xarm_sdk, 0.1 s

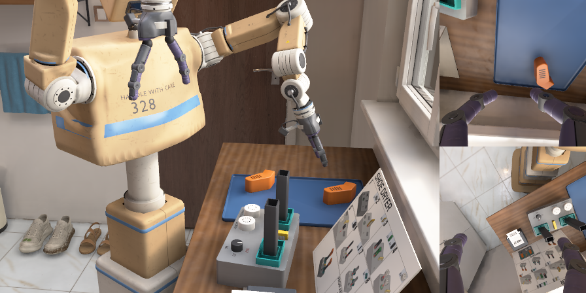R 342 -225 1364, 0 0 -100, 0 100 0, 126, tips 0 -74 146, 0 74 147. L 434 315 1044, 28 25 -93, -69 72 -1, 46, tips 0 33 146, 0 -30 146. Base. Camera 1060 -906 1626, -59 71 -38, 77 64 -1
right.set_servo_cartesian([341.6, -224.7, 1363.9, 179.9, 0.0, -180.0])
right.set_gripper_position(850)
right.move_thumb(0.0, -74.4, 146.1)
right.move_index(0.0, 73.6, 146.7)
left.set_servo_cartesian([434.5, 314.5, 1043.5, -179.2, 21.7, -136.1])
left.set_gripper_position(313)
left.move_thumb(0.0, 33.1, 146.1)
left.move_index(0.0, -29.9, 146.0)
base.move(0.0, 0.0, 0.0)

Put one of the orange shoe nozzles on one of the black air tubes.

right.set_servo_cartesian([341.8, -224.7, 1363.7, 179.9, 0.0, -180.0])
left.set_servo_cartesian([435.7, 364.2, 1006.8, -179.1, 20.9, -131.1])
left.set_gripper_position(369)
left.move_thumb(0.0, 36.0, 146.5)
left.move_index(0.0, -35.5, 146.6)
base.move(0.0, 0.3, 0.0)
